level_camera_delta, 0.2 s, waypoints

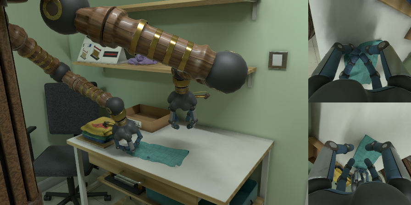R 118 439 1169, 5 94 34, -74 26 -62, 54, tips 0 -37 179, 37 0 179, 0 37 179, -37 0 179. L -140 595 1239, 17 91 37, -36 -29 89, 14, tips 0 20 172, 14 1 169, 0 -14 170, -13 1 170. Base. Camera 617, -1 28 96, 100 4 0

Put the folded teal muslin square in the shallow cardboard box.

R500500500500500500501t500500500i500500500m500500500r500500500 L499502499500500500519t500507507i512500509m500489509r488499509
